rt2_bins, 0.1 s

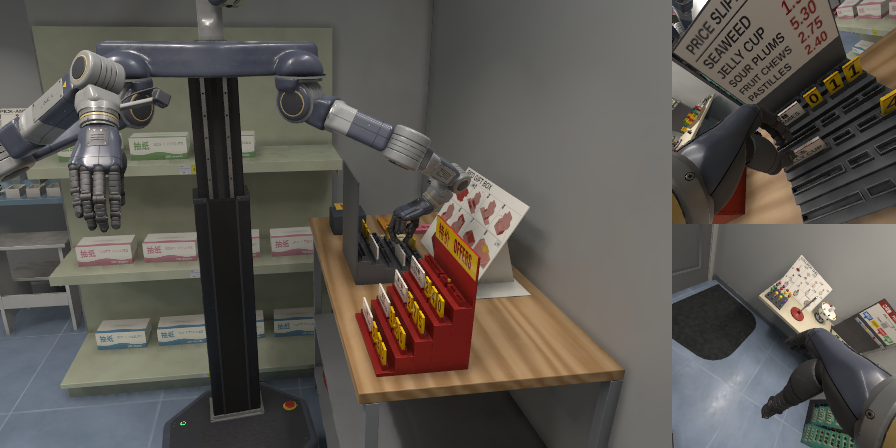R 532 -191 415, 0 0 -100, 100 0 0, 96, tips 15 -12 123, 21 106 124, 4 106 125, -13 107 122, -28 104 102. L 75 507 115, -2 -16 -99, 12 98 -16, 12, tips 15 -33 124, 24 -60 125, 6 -60 125, -10 -41 66, -21 -39 59. Base. Camera 1415 -47 700, -91 24 -35, 25 97 1

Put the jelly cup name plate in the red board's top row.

0 128 128 128 128 128 128 0 128 128 128 128 128 128 128 128 128 128 128 128 128 128 128 128 128 127 128 128 128 222 128 128 128 128 128 128 128 128 128 128 128 128 128 128 128 128 128 128
